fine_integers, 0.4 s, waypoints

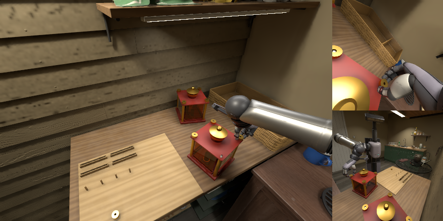R 529 -301 158, -1 1 -100, 41 -91 -1, 17, tips 13 23 104, 20 53 105, 5 53 106, -8 35 48. Base. Camera 138 -3 593, 79 -2 -61, -2 -100 0
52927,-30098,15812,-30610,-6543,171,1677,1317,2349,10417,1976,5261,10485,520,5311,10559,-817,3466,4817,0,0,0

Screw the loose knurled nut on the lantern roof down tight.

52881,-30057,15801,-30946,-5014,122,2092,1361,2120,10422,2003,5577,10507,526,5607,10608,-816,3368,4912,-2,1,-1
